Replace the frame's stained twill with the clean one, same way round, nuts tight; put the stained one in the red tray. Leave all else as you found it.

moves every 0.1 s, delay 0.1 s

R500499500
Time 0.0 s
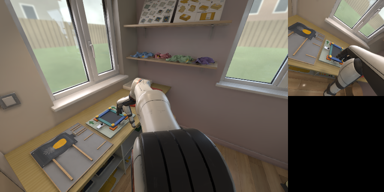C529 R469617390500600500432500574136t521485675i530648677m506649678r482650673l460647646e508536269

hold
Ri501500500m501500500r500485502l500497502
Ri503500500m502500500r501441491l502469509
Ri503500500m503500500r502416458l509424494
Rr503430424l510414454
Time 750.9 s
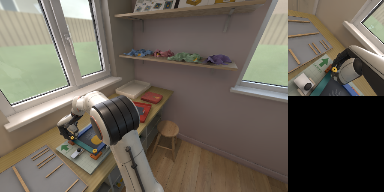C529 R382643376500600499403500524016t521547676i534584678m509584677r486560579l469560572e481544305

R501498499501522500500
R500498499502520500500
R500498499501520500500
R500498499501519500500
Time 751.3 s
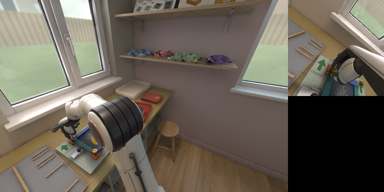C529 R382644376500600499418500557016t521547676i534584678m509584677r486560579l469560572e484541298

R501498500501519500500
R501498499501519499500
R500498499501520499500
R500498500501521500500t504516495r499501500
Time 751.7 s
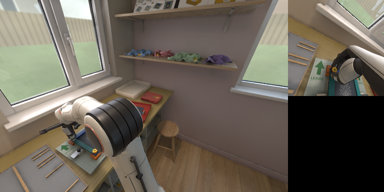C529 R382644376500600499438500579016t520547676i534584678m509584677r486560579l469560572e483541295

R500498500501521500500
R500498499501521499500
R501498500501527499500
R501498500500536499500
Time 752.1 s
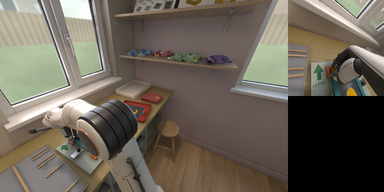C529 R382643376499600500470500595016t522547676i534585678m509584677r485561580l469560572e479542294

R500498500500542499500
R500498500501544498500
R500498500501545498500
R501499500500544499500
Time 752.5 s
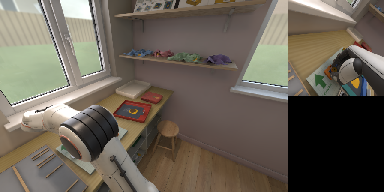C529 R382643376499600500526500597016t522547676i534585678m509584677r485561580l469560572e469547297

R501499500500543499500
R501498500500541498500
R501499500499537499500
R501499501499533499500
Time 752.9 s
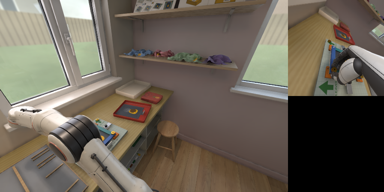C529 R382643376500600501582500557016t522547676i534585678m509584677r485561580l469560572e449564306

R502499501499521499500
hold
hold
R501498500500500500500
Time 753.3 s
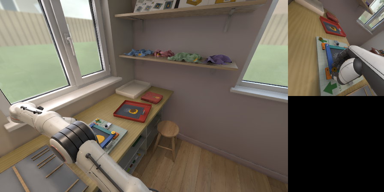C529 R382643376501600500591500541016t522547676i534585678m509584677r485561580l469560572e445571310

hold
Rt502514496m500494498
Rt501506498i499496499m500497499
Rt500499500i500501500m500501500
Rt500499500i500501500
Rt500499500i500502500m500502500
Rt500498500i500502500m500502500
Rt500496500i500504500m500504500
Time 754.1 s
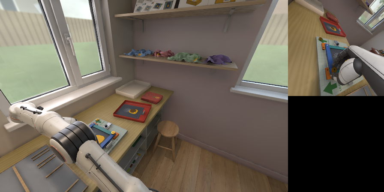C529 R382643376501600500591499541021t521545676i534587678m509586677r485561580l469560572e445571310

Rt500492500i500508500m500508500r501497504l501498505
Rt500494500r500497509l500498504
Rr500497509l501497508
Ri499501500m500502501r500499503l500499505
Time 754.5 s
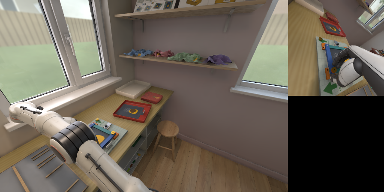C529 R382643376501600500591499541036t521538676i534595678m509594677r486557588l469557577e445571310

Rr500500503l500501504
Rr500500503l501500502
R502499499500496500500l501500502
R502499499500490500500r500500503
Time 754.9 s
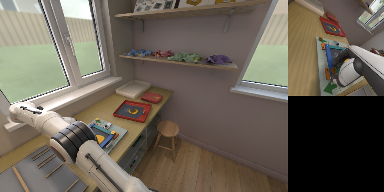C529 R382643376501600500590499543037t521537676i533595678m509596678r486557591l469557582e445570309

R501497500500480501500r500500503l500499502
R501498500500469501500
R501498499500463501500l501499501
R501498499500460501500l501499501
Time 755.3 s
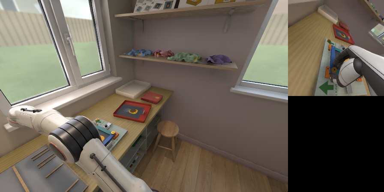C529 R382643376501600500570500572037t521537676i533595678m509596678r486557594l469556584e451562305

R501498500500459501500
R502498500501457501500
R502498500501457501500
R502498499500457501500
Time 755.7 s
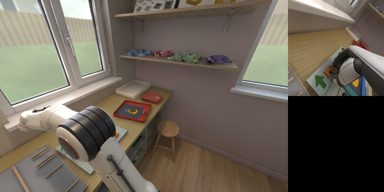C529 R382643376502600500513500599037t521537676i533595678m509596678r486557594l470555585e467548298

R502497500500463502500
R502497500500469502500
R502498500500471502500
R502498500500474502500
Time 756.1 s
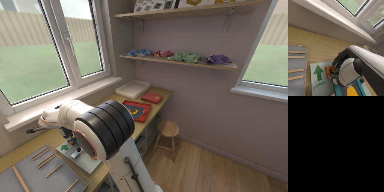C529 R382643376502600500460501592037t521537676i533595678m509596678r486557594l470555585e479542295

R502498501500477502500
R501498501500480501500
R501498501500482501500
R502498501500482501500
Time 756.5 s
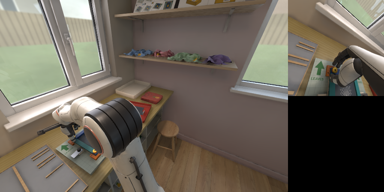C529 R382643376501600501431500573037t521537676i533595678m509596678r486557594l470555585e483541295

R502499501499481501500
R502499501499480501500
R501499501499480501500
R501499501500480501500
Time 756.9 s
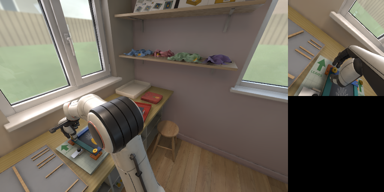C529 R382643376501600501411500546037t521537676i533595678m509596678r486557594l470555585e483542299

R501499501499480501500
R501498500499480500500
R501499500499477500500
R501499500499472501500
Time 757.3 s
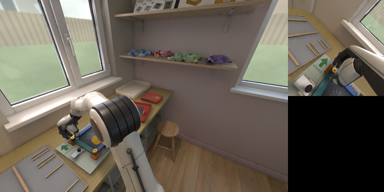C529 R382643376501600501402501520037t521537676i533595678m509596678r486557594l470555585e482543303

R501499501499468501500
R501499501499466500500
R501500500499462500500
R501500500498458500500
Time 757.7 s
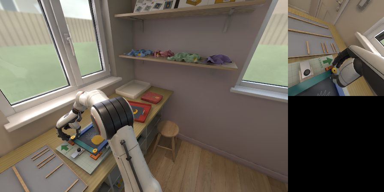C529 R382643376499600502407500463037t521537676i533595678m509596678r486557594l470555585e475552316

R501500500498459499500
R501500500498461499500
R501500500499463499500
R501501500499477499500
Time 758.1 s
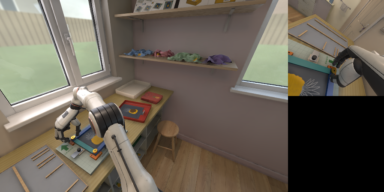C529 R382643376498600501444500417037t521537676i533595678m509596678r486557594l470555585e464567328

R501500499498492498500
hold
hold
R501500500t500501501i500497500m500497500
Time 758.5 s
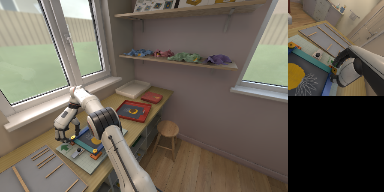C529 R382643376500600500450499413037t521537676i533595678m509596678r486557594l470555585e462571330

R501501500t500507501i500491500m500491500
Rt500511501i500487500m500487500
Rt500512500i500494500m500494500
Rt500507499i500495499m500495499
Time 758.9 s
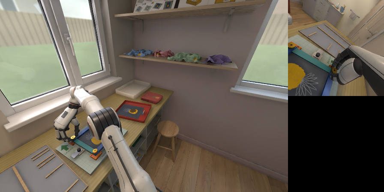C529 R382643376500600500450500413020t521544678i534585679m509585679r486557594l470555585e461571330

R501500499500502500500t500505498m500497498r500500499
R501500499500516500500t501511496i499493498m500493497r500500496l500501497
R501500499500531501500t502518494i498491497m499490496l501501496
R501499499500538501500t503519494i498491497r500500496
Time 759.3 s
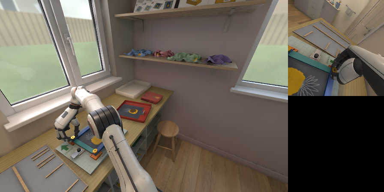C529 R382643376501600500437500423017t521546677i534584678m509585678r486557592l470556583e463568328

R501499500501541501500t503519494i498491497m499491496r500500496l501501496
R502499500501543501500r500500496
R502498499502541501500r500501496l501501497
R502498499502540501500r500501496l500501497
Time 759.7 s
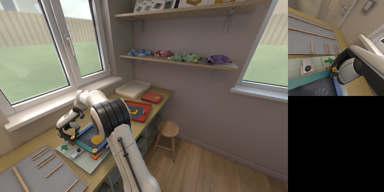C529 R382643376501600499402501481016t521547676i533583678m508583677r486557586l470557578e477550313

R501498499502535501500
R501498499502529501500i498490497r500501496l500501497
R501498499502525501500
R501498500501524500500r500501497l500501497
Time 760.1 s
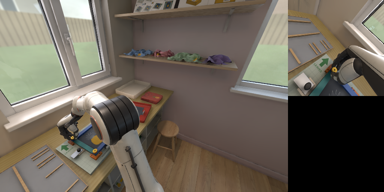C529 R382644376500600499403500523016t521547676i533584678m508583677r486558583l469558575e481544305

R501499500501523500500
R501498499502521500500r499502498
R501498498501519500500
R500498499501519500500
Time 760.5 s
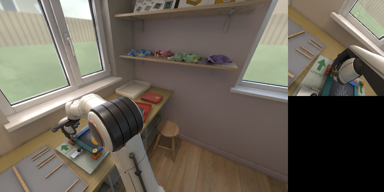C529 R382644376500600499416500554016t521547676i533583678m508584677r486559580l469559572e483542299

R500498500501519500500
R500498499501519499500
R501498499501520499500
R501498499501520499500
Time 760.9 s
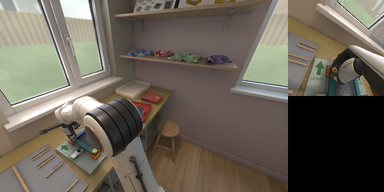C529 R382644376500600499435500576016t521547676i533583678m508583677r486560580l469559572e483541296

R501498499501521499500
R500499500501521500500
R500499500501526500500
R501498500500535499500
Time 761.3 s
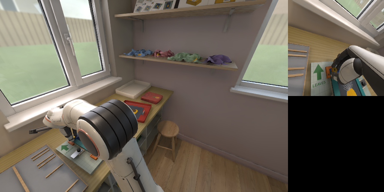C529 R382644376499600500468500595016t521547676i533583678m508583677r486560580l469559572e479542295

R501498500500542499500
R500499500500544498500
R500499500500545498500
R501499500500544498500
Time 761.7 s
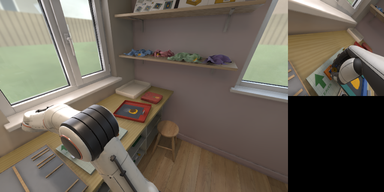C529 R382643377499600500533500594016t520547676i534583678m508584678r486560580l469559572e465550298

R502499499500543498500
R502499500500541499500
R501499500500538499500t504517495i498494498m500487495r500501499
R501499500499535499500
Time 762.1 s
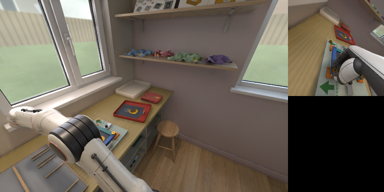C529 R382643376500600501577500564015t520548676i533580677m508586678r486560580l469559572e453560304

R501499500499522500500
R501499499499508500500
hold
R501499499
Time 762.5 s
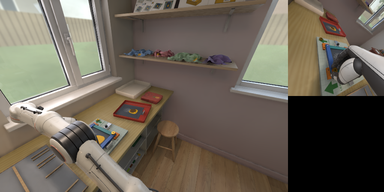C529 R382643376500600500591499541015t522548676i533581678m508586678r486561579l469559572e445571309

Rt501513496i499494498m500490496
Rt500505499i500498499m500496499
Rt500499500i500501500m500501500
Rt500499500m500501500
Rt500498500i499502500m500502500
Rt500498500i499502500m500502500
Rt500495500i500506500m500504499r500499501l500499501
Rt500492500i500513500m500509499r500499505l501498505
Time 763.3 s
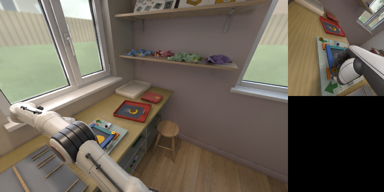C529 R382643376500600500591500541020t521545676i533584678m508589679r486561579l469559572e445571310

Ri500514499m501507499r500498505l500498504
Ri500507500m501503500r500498509l501498508
Ri500501500r500499506
Ri500498500r500500505l501500504
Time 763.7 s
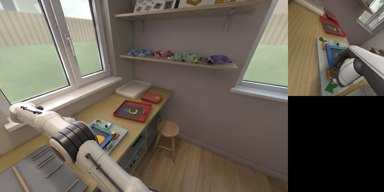C529 R382643376500600500591500541038t521538676i533598678m509596678r486558588l469556579e445571310

R501498500500499500500i500498500r500500503l501500502
R501498500500495500500r500500503l500500503
R501498500500488500500r500500503l500500502
R502498500500477500500r500499502l500500502
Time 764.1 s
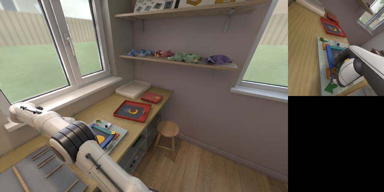C529 R382643376501600500589499546037t521537676i533595678m509596678r486558592l469556583e446568308

R502498499500468501500
R501498499500463501500
R501498499500460501500
R501498500500458501500
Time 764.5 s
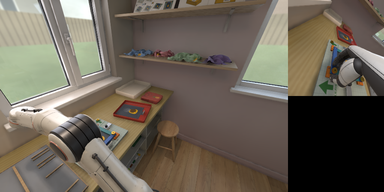C529 R382643376501600499562500578037t521537676i533595678m509596678r486557594l469556585e455557302

R502498500501457501500
R502498499501456502500
R502498499500458502500
R502497500500464502500
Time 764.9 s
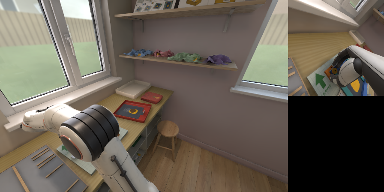C529 R382643376501600500493500600037t521537676i533595678m509596678r486557594l469556585e475544295

R502498500500470502500
R502498500500472501500
R502498501500474501500
R502498501500478502500
